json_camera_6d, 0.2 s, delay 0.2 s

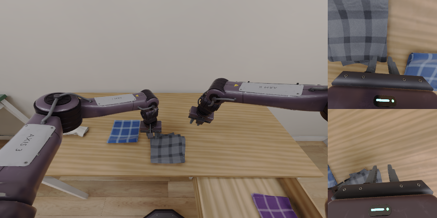R 175 75 689, -9 49 87, 96 26 -5, 30. L -68 162 721, 0 71 71, -100 0 -1, 30. Base. Head 0 45. Camera 1480, 0 -70 -71
{"right": {"position": [0.175, 0.075, 0.689], "rotation": [0.255, -0.829, 0.497, 0.963, 0.264, -0.055], "gripper": 0.030}, "left": {"position": [-0.068, 0.162, 0.721], "rotation": [0.005, 0.708, -0.706, -1.000, 0.000, -0.006], "gripper": 0.030}, "base": [0.000, 0.000, 0.000], "head": [-0.002, 0.786]}

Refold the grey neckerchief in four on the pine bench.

{"right": {"position": [0.175, 0.076, 0.689], "rotation": [0.255, -0.829, 0.497, 0.963, 0.264, -0.054], "gripper": 0.030}, "left": {"position": [-0.068, 0.172, 0.730], "rotation": [0.004, 0.710, -0.705, -1.000, 0.000, -0.006], "gripper": 0.039}, "base": [0.000, 0.000, 0.000], "head": [-0.001, 0.786]}
